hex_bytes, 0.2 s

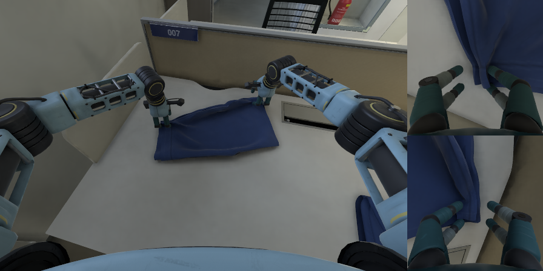R 245 523 576, -3 91 41, -6 -41 91, 41, tips 18 -28 131, 19 28 131, -19 28 131, -19 -28 131. L -160 527 448, -2 98 19, 6 19 -98, 41, tips 19 29 131, 19 -28 131, -19 -28 131, -19 29 131. Base. Head 0 55. Camera 1309, 0 82 57, 100 0 0

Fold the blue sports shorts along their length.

80287A82C7707FE800A1D80080080080080080080080080080080080080177981C8627FC800A20800800800800800800800800800800800800800800800800800
